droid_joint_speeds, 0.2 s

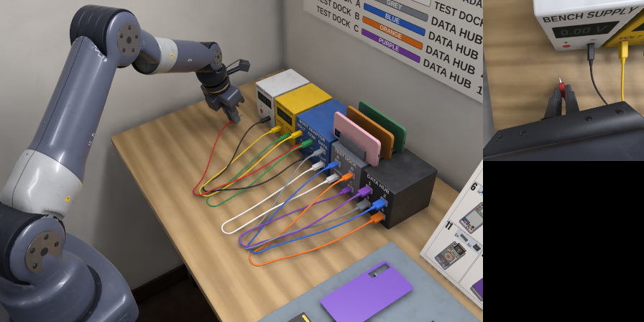R joints -14 62 56 -8 46 25, 696 136 37, 28 -3 -96, -10 -99 1, 10. Torso joints 488. Camera -18 -600 771, 53 54 -66, 65 -75 -9

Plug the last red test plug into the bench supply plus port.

[0.04, 0.14, -0.29, -0.20, 0.20, 0.66, 1.00, 0.000]
